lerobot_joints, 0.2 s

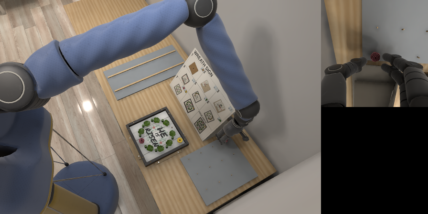R joints 125 66 113 88 38 15 0, 87 -990 68, 5 3 -100, -37 93 1, 37, tips 0 -31 177, 15 29 178, -15 29 178. Torso joints 848. Base. Camera -342 -615 1187, 50 -3 -87, -9 -100 -2
{"j1.pos": 124.6, "j2.pos": 65.9, "j3.pos": 112.8, "j4.pos": 87.9, "j5.pos": 38.3, "j6.pos": 15.2, "j7.pos": 0.5, "grip.pos": 25, "thumb_x.pos": 0.0, "thumb_y.pos": -30.8, "thumb_z.pos": 177.0, "index_x.pos": 15.2, "index_y.pos": 29.1, "index_z.pos": 178.1, "middle_x.pos": -15.2, "middle_y.pos": 29.0, "middle_z.pos": 178.2, "t1.pos": 848.0, "forward.pos": 0.0, "left.pos": 0.0, "turn_left.pos": 0.0}

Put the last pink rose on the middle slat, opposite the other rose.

{"j1.pos": 124.6, "j2.pos": 65.8, "j3.pos": 112.9, "j4.pos": 88.0, "j5.pos": 38.2, "j6.pos": 14.8, "j7.pos": 0.3, "grip.pos": 25, "thumb_x.pos": 0.0, "thumb_y.pos": -30.8, "thumb_z.pos": 176.9, "index_x.pos": 15.2, "index_y.pos": 29.2, "index_z.pos": 178.0, "middle_x.pos": -15.2, "middle_y.pos": 28.6, "middle_z.pos": 178.1, "t1.pos": 847.9, "forward.pos": 0.0, "left.pos": 0.0, "turn_left.pos": 0.0}
